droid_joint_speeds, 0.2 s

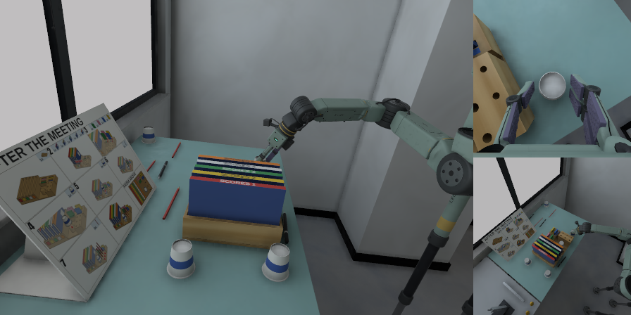R joints 84 99 -87 109 -104 73 57, 741 -282 843, 42 -22 -88, -47 -88 0, 61. Torso joints 580. Base. Camera 813 675 1269, 2 -91 -41, -99 -7 10

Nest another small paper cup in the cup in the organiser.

[0.00, 0.00, 0.00, 0.00, -0.01, 0.00, 0.00, 0.67, 0.000, 0.000, 0.000, 0.00]
